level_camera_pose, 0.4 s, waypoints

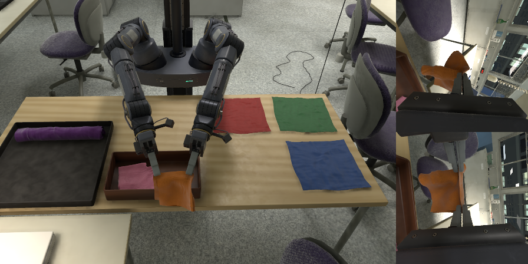R -120 739 630, 32 42 -85, 1 -90 -44, 3. L -17 739 634, -27 42 -87, 1 -90 -44, 2. Base. Camera 927, 1 67 74, 100 -1 0
R470685407532542415501410456003 L496685408473542413501410456002 B500500500

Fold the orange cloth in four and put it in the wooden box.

R470686407532542415501410456000 L496686408473541413501410457000
